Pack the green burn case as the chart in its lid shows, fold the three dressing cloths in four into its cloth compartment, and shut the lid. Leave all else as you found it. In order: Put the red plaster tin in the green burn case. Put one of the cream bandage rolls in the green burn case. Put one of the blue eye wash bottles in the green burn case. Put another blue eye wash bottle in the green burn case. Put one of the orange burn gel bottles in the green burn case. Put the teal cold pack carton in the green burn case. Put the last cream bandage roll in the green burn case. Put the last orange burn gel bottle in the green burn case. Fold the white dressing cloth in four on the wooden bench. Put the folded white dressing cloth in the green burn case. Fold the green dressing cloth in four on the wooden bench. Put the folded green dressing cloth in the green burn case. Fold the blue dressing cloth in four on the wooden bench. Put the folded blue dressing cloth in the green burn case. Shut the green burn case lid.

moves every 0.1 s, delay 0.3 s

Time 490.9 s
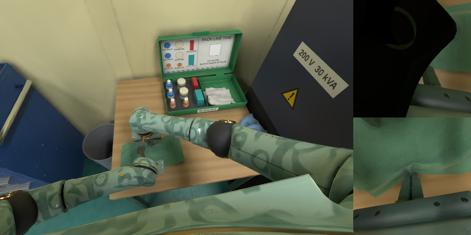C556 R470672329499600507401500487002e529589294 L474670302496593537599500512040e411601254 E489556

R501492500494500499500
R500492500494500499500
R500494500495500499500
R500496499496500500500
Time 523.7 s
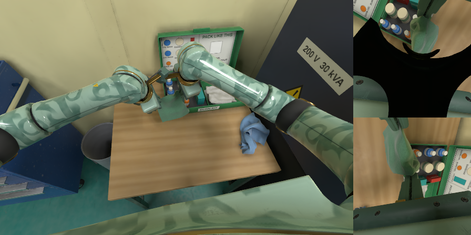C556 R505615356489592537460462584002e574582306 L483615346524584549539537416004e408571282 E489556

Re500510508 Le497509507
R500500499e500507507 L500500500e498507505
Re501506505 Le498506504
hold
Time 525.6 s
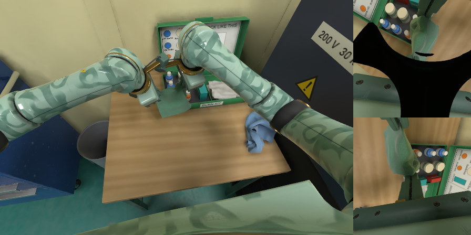C556 R506602352488593536460463584002e569585304 L484603343524584548539537416004e406566284 E489556

Re468515479
hold
hold
R501500500
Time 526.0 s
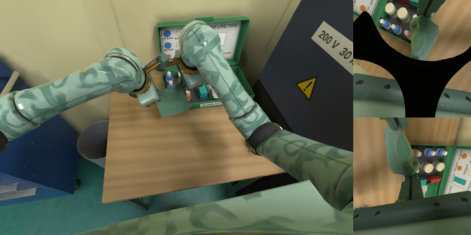C556 R506602353488593536460462584002e554595295 L484602343524584548539537416004e406566284 E489556

hold
hold
hold
hold
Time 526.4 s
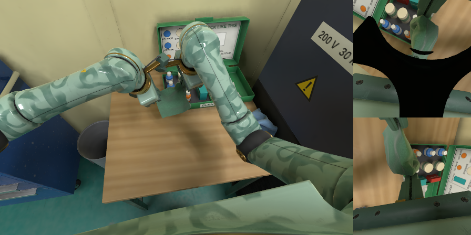C556 R506603353489592536461462584002e550597292 L484603343524584548539537416004e406566284 E489556

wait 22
Re496501498
Re490503495
Re488503494
hold
hold
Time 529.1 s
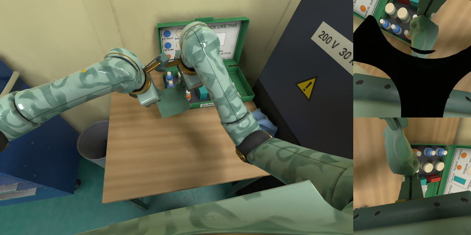C556 R506603353489592537461462584002e550597292 L484603343524584548539537416004e406566284 E489556

hold
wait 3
B502493496
B507479487
B511465478
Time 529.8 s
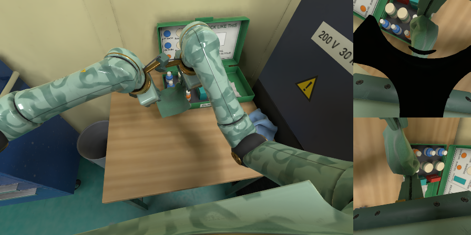C556 R506602353489592537461462584002e547598290 L484603343524584548539537416004e406566284 E489556

B513456472
B513455472
B512462476
B507477486
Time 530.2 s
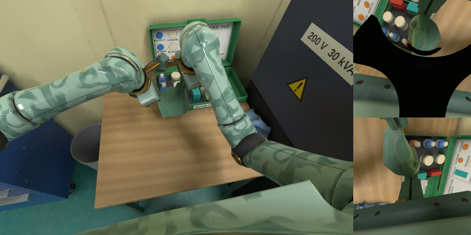C556 R506602353489592537461462584002e548598291 L484602343525584549539537416004e407566284 E489556

L497499498 B504491490
B504499480
B506501463
B508501449
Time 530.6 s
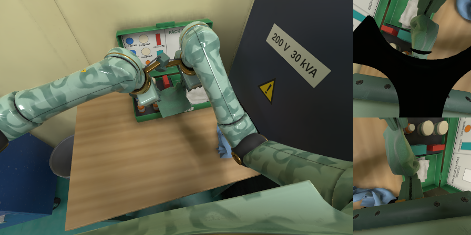C556 R505603352488592536461462584002e546598290 L483603343523584548539537416004e405566283 E489556

B510500444
B509500450
B506501466
B502501484
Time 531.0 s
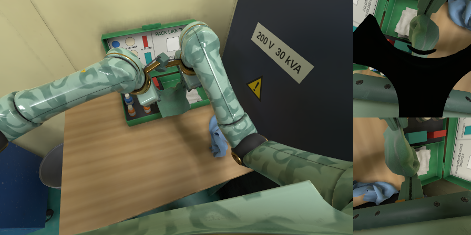C556 R506602353489592537461462584002e547598290 L484603343524584548539537416004e406566284 E489556

hold
hold
hold
hold
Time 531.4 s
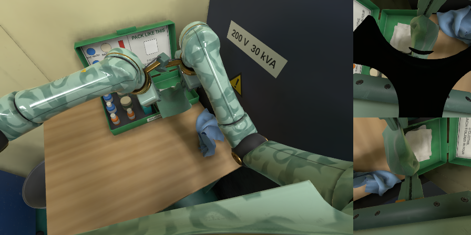C556 R506603353489592537461462584002e547598290 L484603343524584548539537416004e406566284 E489556

hold
hold
hold
hold
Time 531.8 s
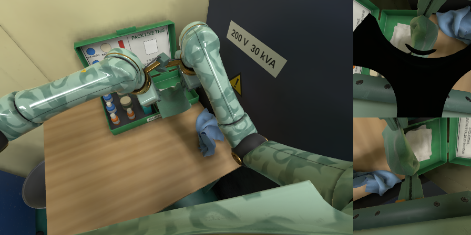C556 R506603353489592537461462584002e547598290 L484603343524584548539537416004e406566284 E489556

hold
hold
hold
hold
